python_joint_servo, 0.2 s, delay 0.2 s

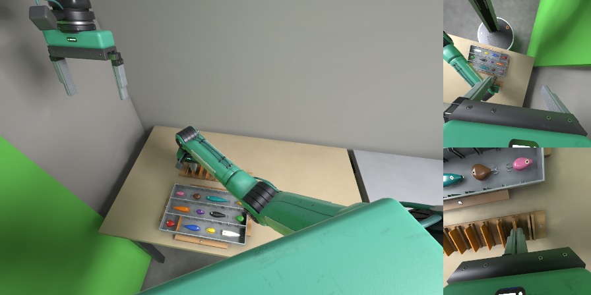R joints 35 -4 -26 56 12 -90 52, 656 -69 873, -1 0 -100, 47 88 0, 1. L joints 132 15 -131 83 140 -89 22, 583 117 1380, -24 14 -96, 41 91 2, 110. Torso joints 863. Base. Head -19 50. Camera 129 -24 1649, 60 -21 -77, -32 -95 0
right.servo_j([0.610, -0.065, -0.461, 0.981, 0.210, -1.564, 0.901])
right.gripper.move(0.001)
left.servo_j([2.301, 0.259, -2.287, 1.456, 2.443, -1.551, 0.381])
left.gripper.move(0.110)
torso.move(0.863)
base.move(0.000, 0.000, 0.000)
head.move(-0.330, 0.880)

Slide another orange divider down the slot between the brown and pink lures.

right.servo_j([0.614, -0.050, -0.480, 1.024, 0.234, -1.601, 0.918])
right.gripper.move(0.000)
left.servo_j([2.302, 0.259, -2.287, 1.455, 2.443, -1.553, 0.380])
torso.move(0.862)
